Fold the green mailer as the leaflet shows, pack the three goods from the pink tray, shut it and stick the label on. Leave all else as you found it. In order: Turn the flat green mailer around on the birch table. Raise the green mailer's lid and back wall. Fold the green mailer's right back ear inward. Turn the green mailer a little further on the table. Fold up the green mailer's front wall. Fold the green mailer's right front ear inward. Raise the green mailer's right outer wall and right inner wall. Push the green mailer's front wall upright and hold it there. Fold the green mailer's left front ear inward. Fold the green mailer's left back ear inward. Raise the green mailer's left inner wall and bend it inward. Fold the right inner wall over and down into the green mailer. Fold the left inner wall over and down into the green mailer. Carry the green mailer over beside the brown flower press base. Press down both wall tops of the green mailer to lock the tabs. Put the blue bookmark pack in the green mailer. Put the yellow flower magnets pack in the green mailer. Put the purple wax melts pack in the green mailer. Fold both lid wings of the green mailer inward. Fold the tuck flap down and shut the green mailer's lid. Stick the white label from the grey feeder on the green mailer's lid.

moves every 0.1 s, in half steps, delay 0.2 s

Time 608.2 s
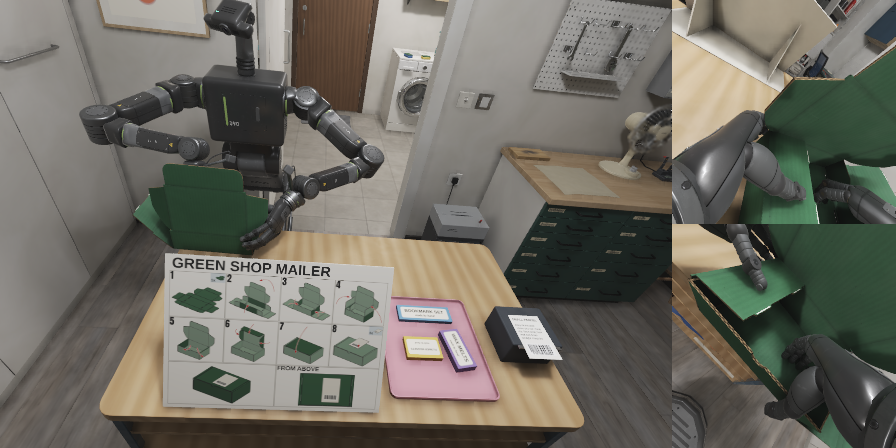C537 R415669466496599516527517405073t515502624i521589625m504590624r488584621l473582611e332612499 L449655444407533485478482596095t515508624i520401626m504394626r487393622l472398603e543637531

Li500504501
hold
Li500503501
hold
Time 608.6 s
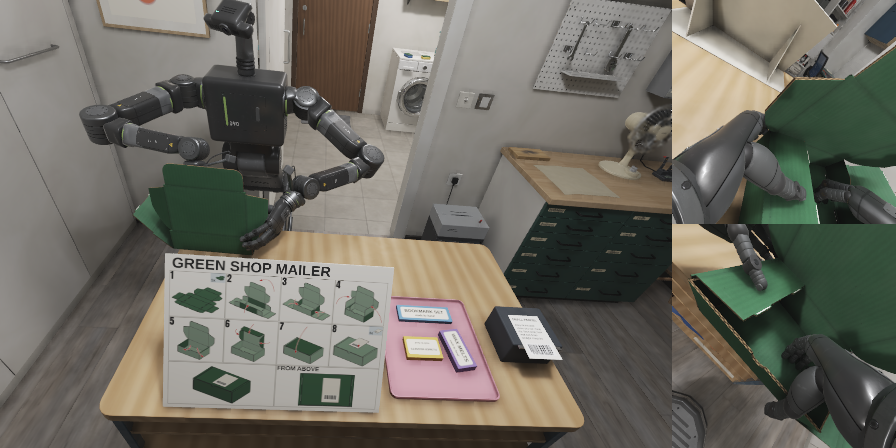C537 R415669466496599516527517405073t515502624i521589625m504590624r488584621l473582611e332612499 L449655444407533485478482596095t515508623i521402626m504394626r487393622l472398603e543637530

Lt498499500i500502500l500498499
Li500502500
Li500501500
Lt499499500i500502501
hold
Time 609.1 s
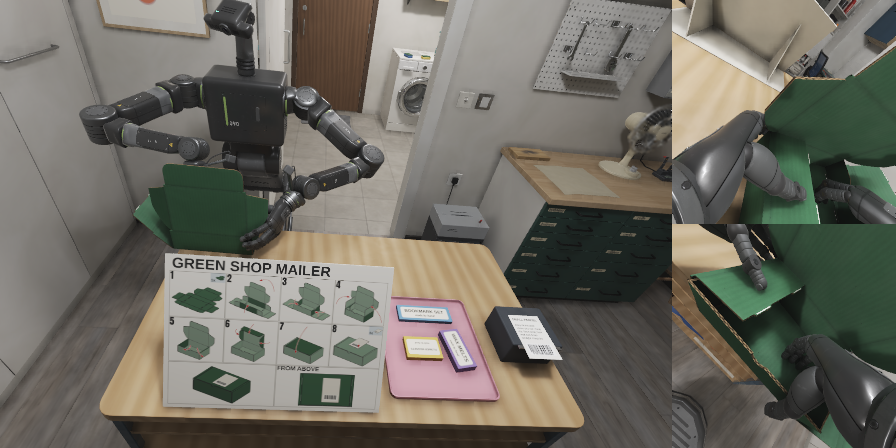C537 R415669466496599516527517405073t515502624i521589625m504590624r488584621l473582611e332612499 L449655444407533485478482596095t515508623i521402626m504394626r487393622l472396602e543637530

Li500502500
Li500501500
hold
Li500499500
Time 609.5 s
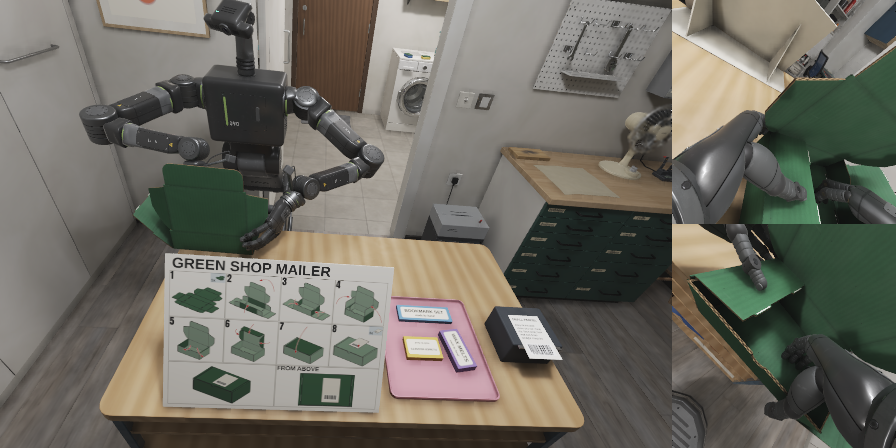C537 R415669466496599516527517405073t515501624i521588625m504590624r488584621l473582611e332612499 L449655444407533485478482596096t516508623i521402626m504394626r487393622l472396602e543637531

Li500501500
Li500501500
Li500501500
Li500502501
Li500503501
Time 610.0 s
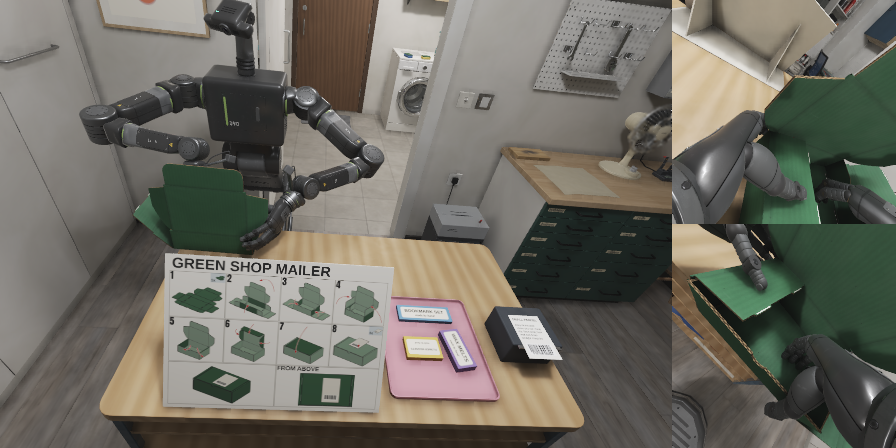C537 R415669466496599516527517405073t515501624i521588625m504590624r488584621l473583611e332612499 L449655444407533485478482596096t516508623i521401626m504394626r487393622l472396602e543637531

Li500503501
Li500501500
hold
Li500500499
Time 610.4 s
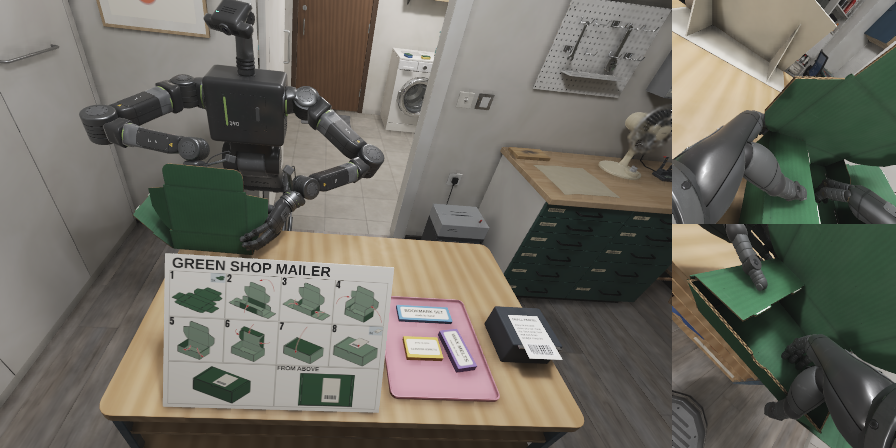C537 R415669466496599516527517405073t515501624i521588625m504590624r488584621l473583611e332612499 L449655444407533485478482596096t516508623i521401626m504394626r487393622l472396602e543637530

Li500501500
Li500502501
Li499503502
hold
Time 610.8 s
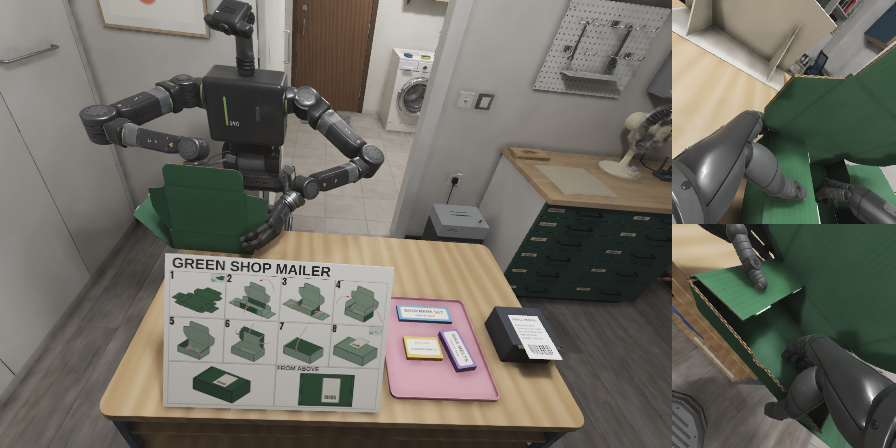C537 R415669466496599516527517405073t515501624i521588625m504590624r488584621l473583611e332612499 L449655444407533485478482596096t516508623i521401626m504394626r487393622l472396602e543637531

Li500502500
R495518506 Li500501500
R496510505 Li500498499
R498496504 Li500496499
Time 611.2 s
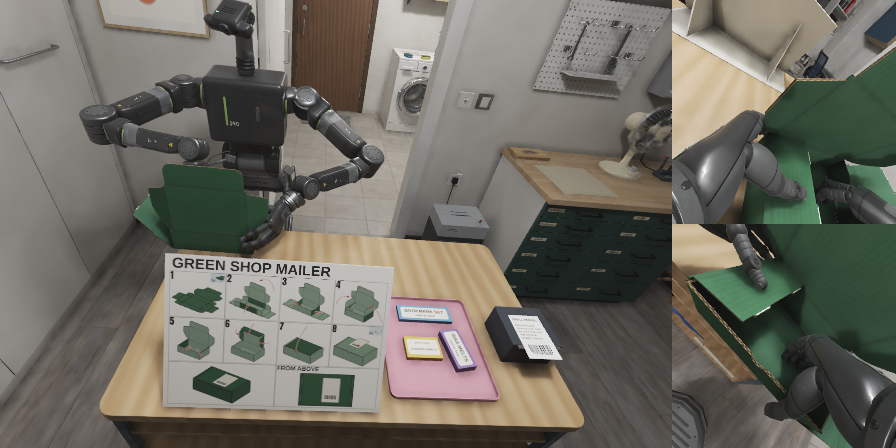C537 R414669466496599516527517405073t515501624i521588625m504590624r488584621l473583611e332612499 L449655444407533485478482596095t516508623i520402626m504394626r487393622l472396602e543637531

R499476506t500501500l500502498 Li500495498
R498450511r500501500l501500499 Lt498499500i501494498
R496426515503498500500t500502500i500501500r500504500l500504499 Li501495498
R490418517498492501500t500502500r500506500l499506498e485452506 Lt497499500i501494498
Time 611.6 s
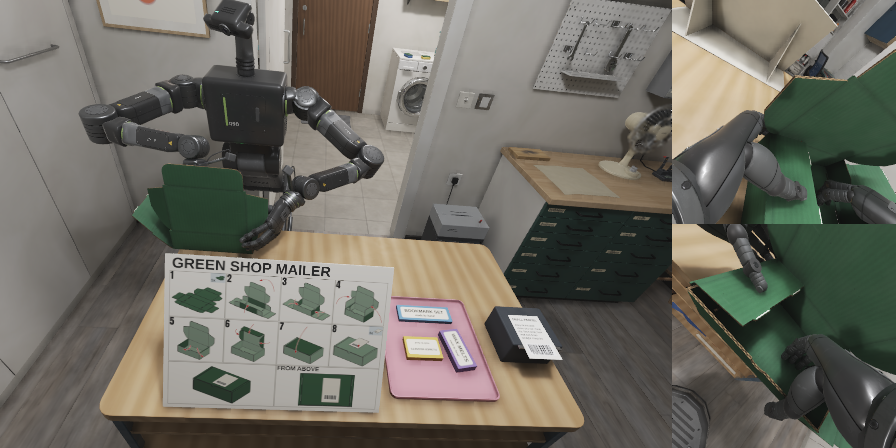C537 R414664467495598520527520406072t515502624i521588625m504590625r488584621l474582611e332610498 L449655443407533485478482596096t516508623i521400626m504394626r487393622l472396602e543637530

R485414513496484501500t500502500l499507498 Li500493498
R477422512494474499500l499506498
R468432511494468499500 Li500495498
R457444509492466499500 Li500498499
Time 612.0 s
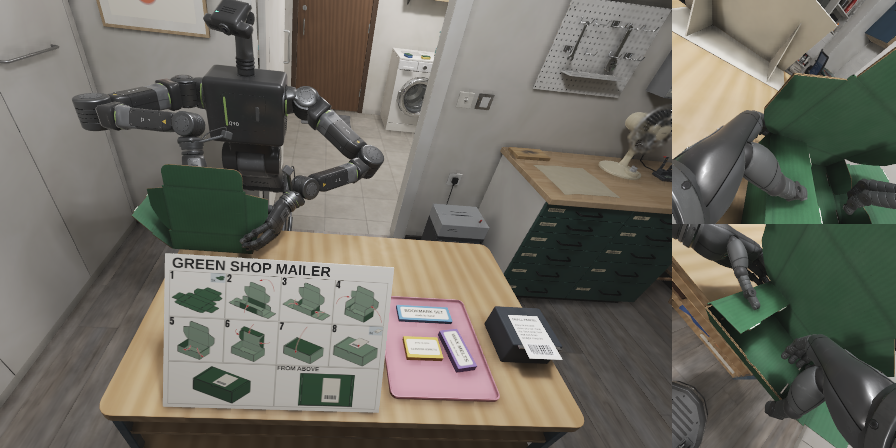C537 R411647469493598516537518409071t515504624i521589625m504589625r488590621l474585610e328601501 L449655443407534485478482596096t516508623i521393624m504394626r487393622l472396602e543637530

R447448509492464499500l499505498 Lt496499500
R439460508492464499500 Li500501500
R433466507490464500500
R428474506490464500500 Li500502501
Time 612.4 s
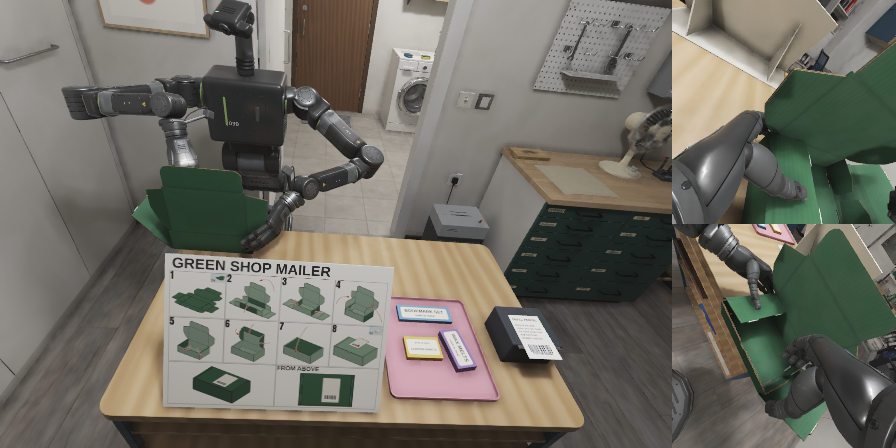C537 R401637471490599508559512420070t515504624i521589625m504589625r488590621l473587610e317599509 L449656443407534485478482596096t516509623i521391623m504394626r487393622l472396602e543637530

R425480505492464499500 Li500504502
R425486503492464499500e447510563 Li500505502
R424490501492464499500e453504564 Lt496498500i500505502
R424494498490464500500e461510558 Li500504501
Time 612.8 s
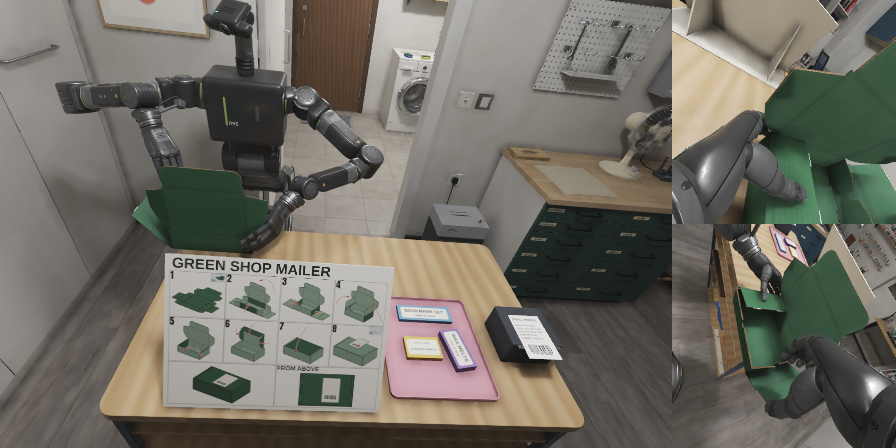C537 R386632471490600499577507437070t515504624i521589625m504589625r488590621l473588610e305600522 L449656443407534485478482596096t516509623i521394624m504394626r487393622l472396602e543637530

R422498495490464500500e467516554
R424504494490462500500e472514550
R427510489490464500500 Li500501500
R433520482490464500500 Li500502501
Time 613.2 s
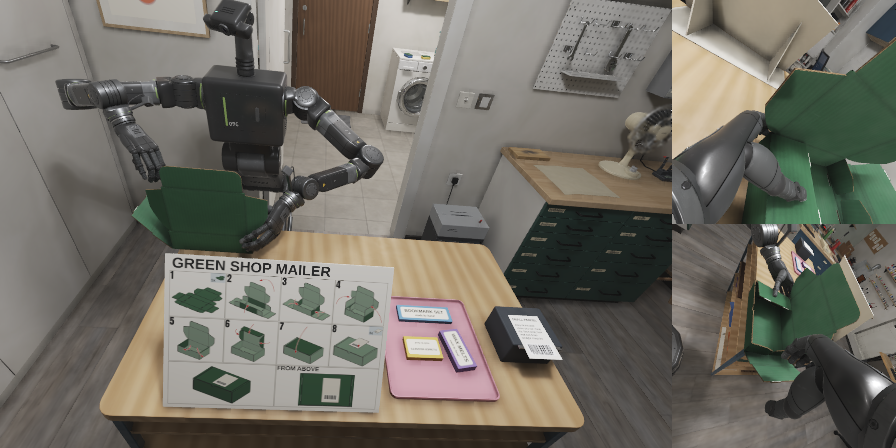C537 R370632469493599490591503459070t515504624i521589625m504589625r488590621l473588610e297603533 L449656443407534485478482596096t515509623i521398625m504394626r487393622l472396602e543637530

R438530476491464501500 Li500503501
R446542473491464501500 Lt498499500
R457554472493466500500 Li500502500
R473566473493472500500
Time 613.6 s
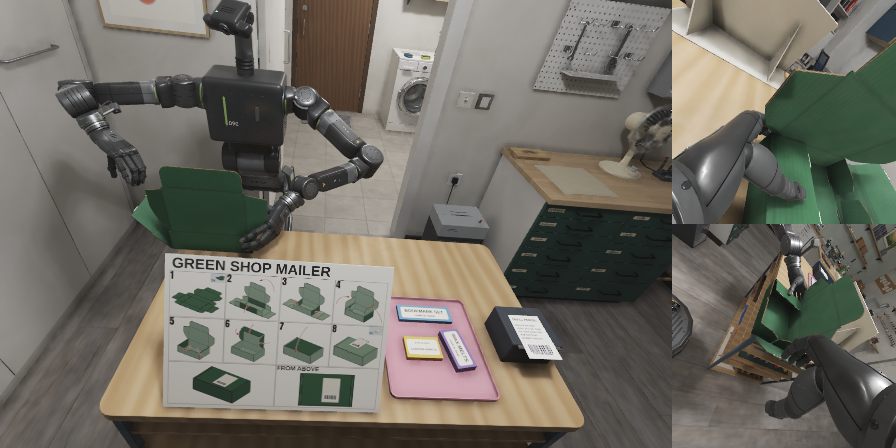C537 R357638464496598482599500483070t515504624i521589625m504589625r488590621l473588610e295606538 L449656443407534485478482596096t515509623i521400626m504394626r487393622l472396602e543637530

R489572478494480499500
R501562487496488501500
R505546494
R506522498
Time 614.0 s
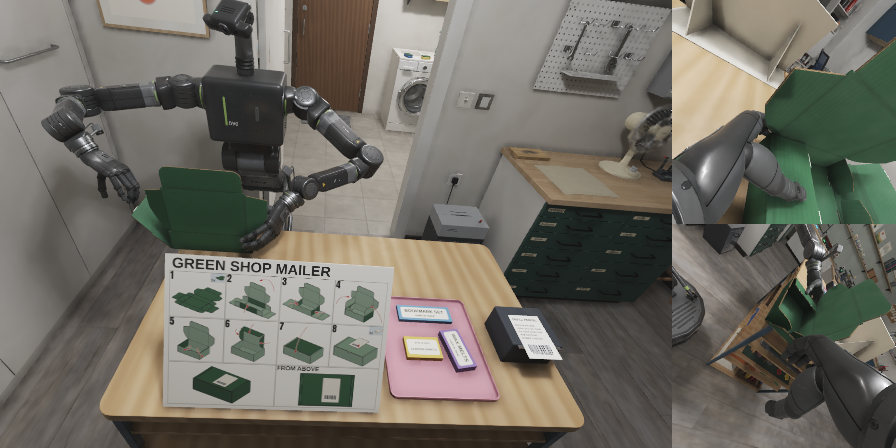C537 R354652459500598478600499499070t515504624i521589625m504589625r488590621l473588610e296611535 L449656443407534485478482596096t515509623i521401626m504394626r487393622l472396602e543637530

Lt498499500i500501501
Li499502501
hold
hold
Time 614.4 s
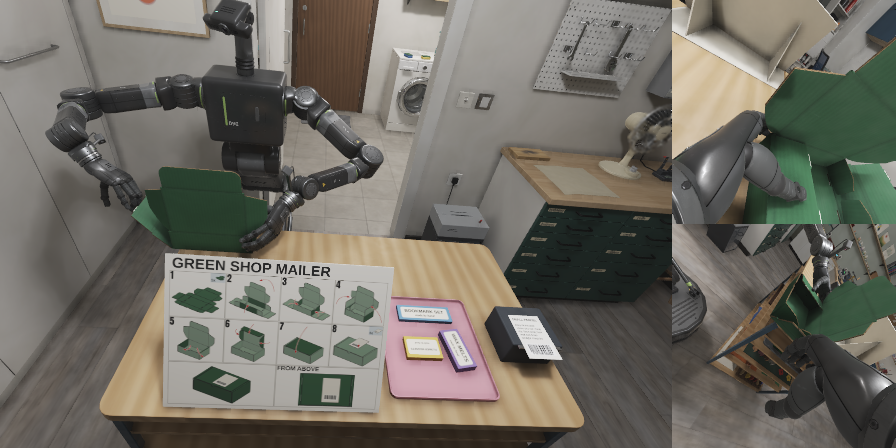C537 R355655459500597477600500499070t515504624i521589625m504589625r488590621l473588610e297612535 L449656443407534485478482596096t515509623i521400626m504394626r487393622l472396602e543637530

Lt498499500
R501496504 Li501499500
R502494506 Li501498499
Li501498499
Lt498499500i500499499
Li500495498
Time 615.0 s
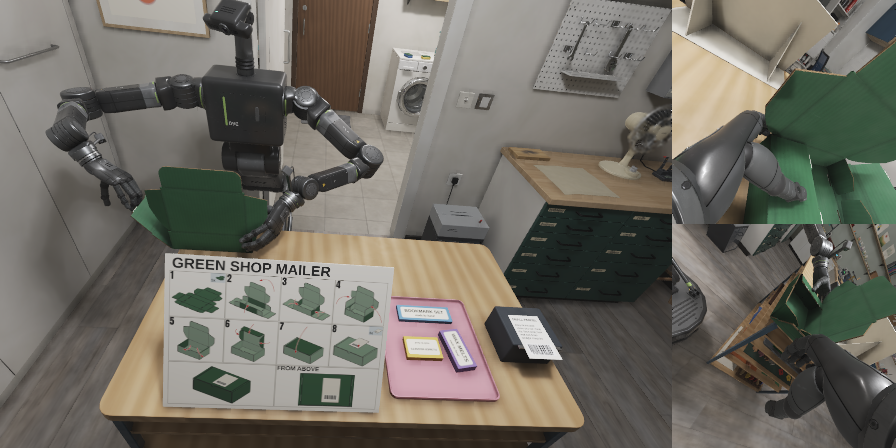C537 R355655459500597477600500499070t515504624i521589625m504589625r488590621l473588610e296612535 L449656443407534485478482596096t516509623i521401626m504394626r487393622l472396602e543637530

Li501493498
Li501491497
Li501492497
Li500493497
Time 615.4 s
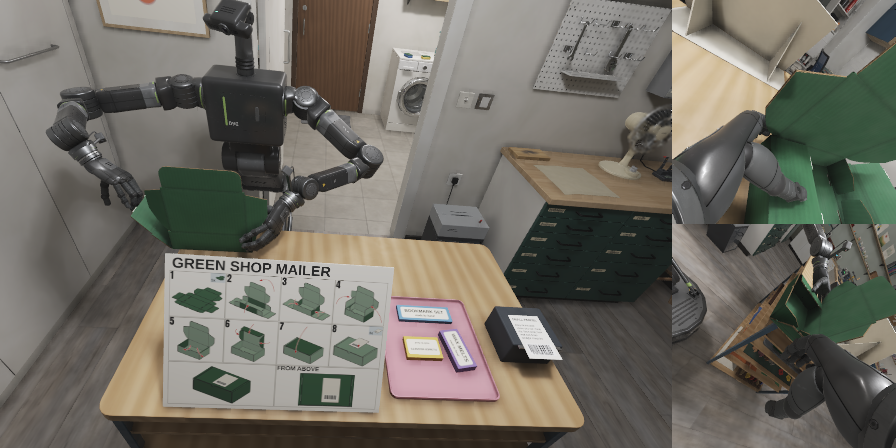C537 R355655459500597477600500499070t515504624i521589625m504589625r488590621l473588610e296612535 L449656443407534485478482596096t516509623i521399626m504394626r487393622l472396602e543637530

hold
Li500494498
Li500494498
hold
hold
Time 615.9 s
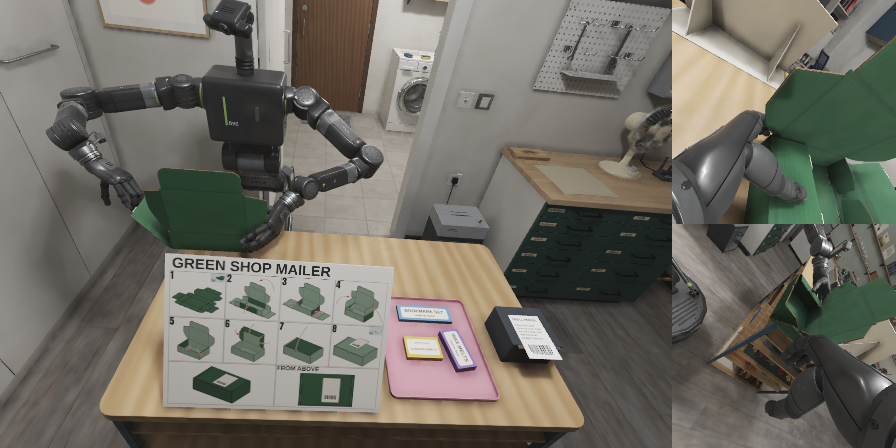C537 R355655459500597477600500499070t515504624i521589625m504589625r488590621l473588610e296612535 L449656443407534485478482596096t516509623i521392623m504394626r487393622l472396602e543637530

hold
Li500501500
Li500502501
Li500502501
Li500501500
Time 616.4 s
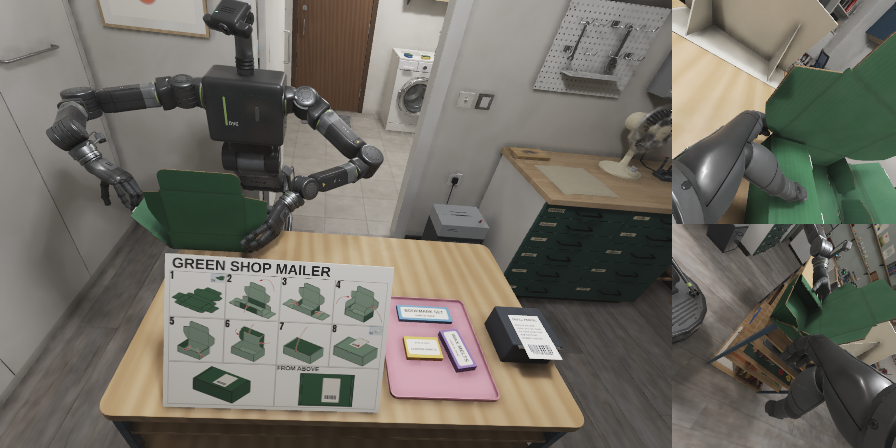C537 R355655459500597477600500499070t515504624i521589625m504589625r488590621l473588610e296612535 L449656443407534485478482596096t516509623i521393624m504394626r487393622l472396602e543637530

hold
hold
hold
Li500502501
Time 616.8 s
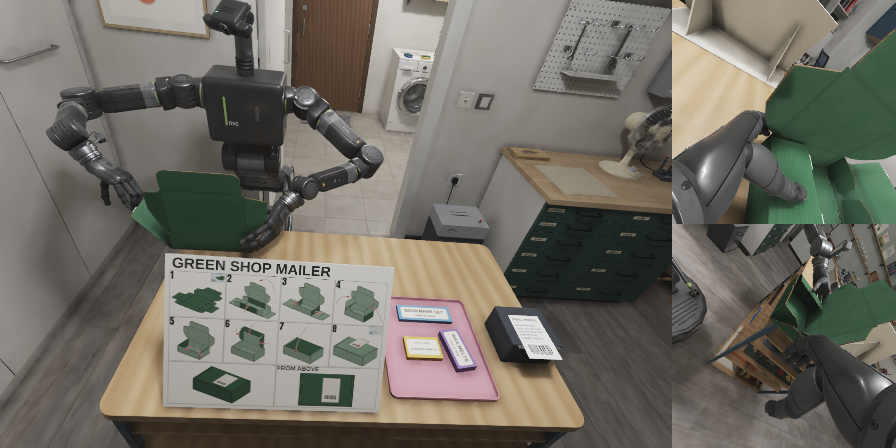C537 R355655459500597477600500499070t515504624i521589625m504589625r488590621l473588610e296612535 L449656443407534485478482596096t516509623i521394624m504394626r487393622l472396602e543637530

hold
hold
Li500502500
Li500503501
hold
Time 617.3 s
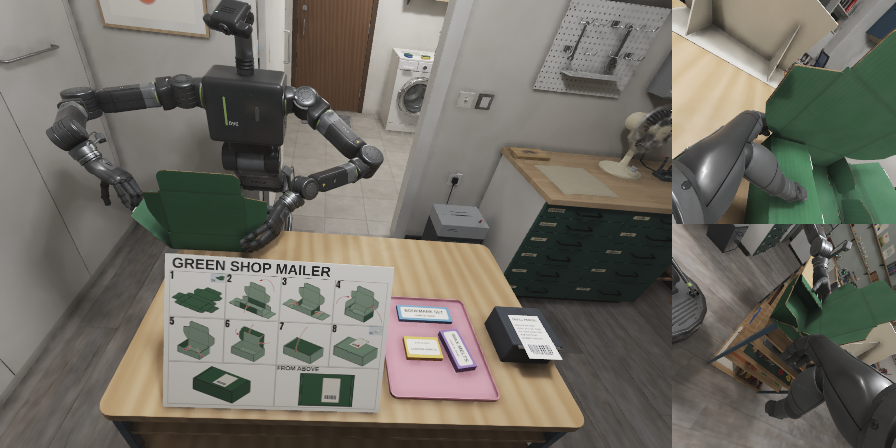C537 R355655459500597477600500499070t515504624i521589625m504589625r488590621l473588610e296612535 L449656443407534485478482596096t516509623i521395624m504394626r487393622l472396602e543637530

Li500503501
Li500503501
Li500503501
Li500503501
Lt497499499
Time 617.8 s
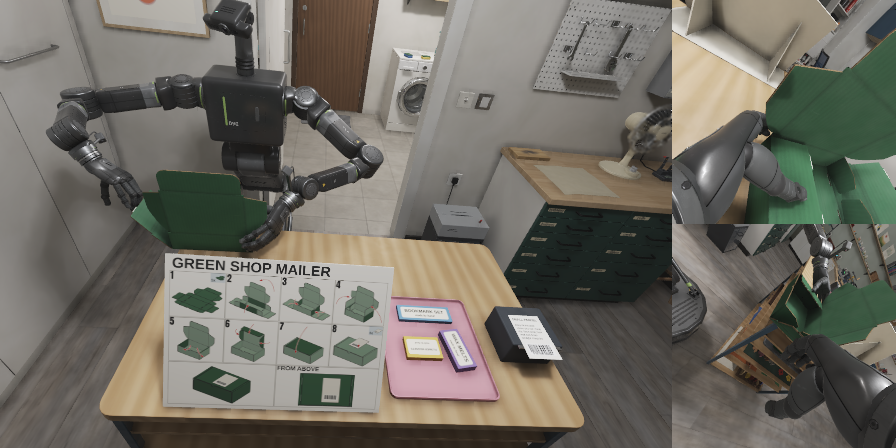C537 R355655459500597477600500499070t515504624i521589625m504589625r488590621l473588610e296612535 L449656443407534485478482596096t516509623i521399626m504394626r487393622l472396602e543637530

hold
Li501501500
Lt496499500i501500500
Lt497499500
hold
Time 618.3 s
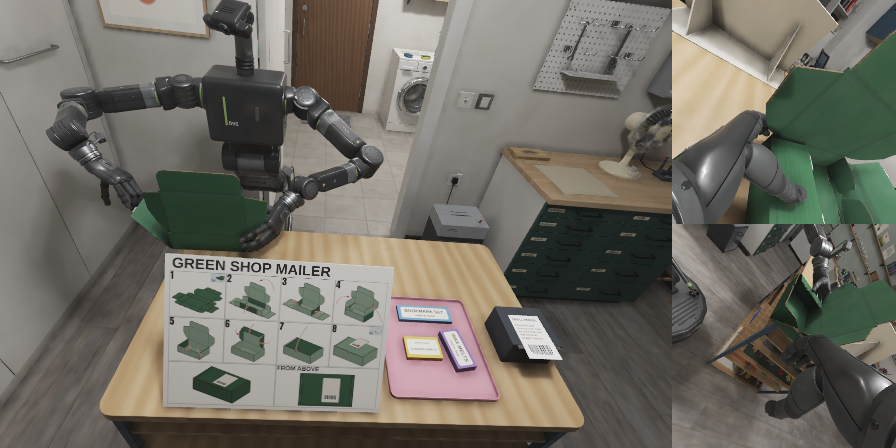C537 R355655459500597477600500499070t515504624i521589625m504589625r488590621l473588610e296612535 L449656443407534485478482596096t516509622i521401626m504394626r487393622l472396602e543637530

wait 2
Li499500499
hold
Li499500500
hold
